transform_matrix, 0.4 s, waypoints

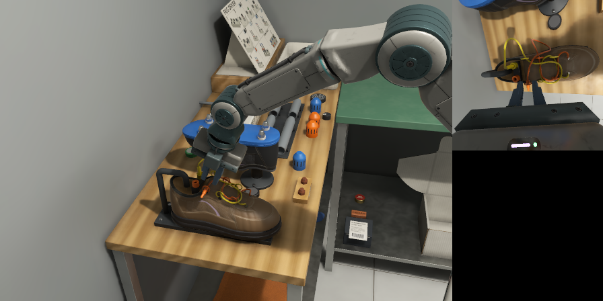R 700 107 178, 36 -4 -93, -91 -24 -34, 18. Camera 184 746 786, 49 -68 -55, -83 -55 -6
matrix: 0.203 -0.909 0.364 0.700 -0.971 -0.235 -0.045 0.107 0.126 -0.345 -0.930 0.178; gripper: 0.018

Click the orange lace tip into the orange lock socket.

matrix: 0.215 -0.901 0.376 0.699 -0.956 -0.273 -0.109 0.128 0.201 -0.336 -0.920 0.164
